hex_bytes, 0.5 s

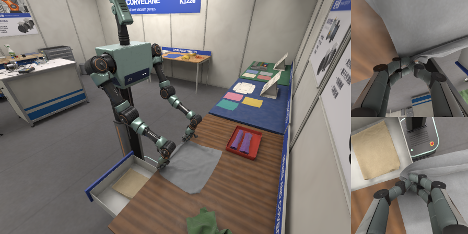R -115 885 731, -27 94 21, 73 6 68, 0, tips 0 -5 145, 12 7 146, -12 5 148. L 72 886 1011, -32 94 14, -79 -18 -59, 0, tips 0 6 144, 12 -6 146, -12 -4 145. Base. Camera 1716, -1 55 84, 100 2 0

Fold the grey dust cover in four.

7F9802825800800800FFF80080080080080080080080080080080981A800800800FFF800800800800800800800800800800800800
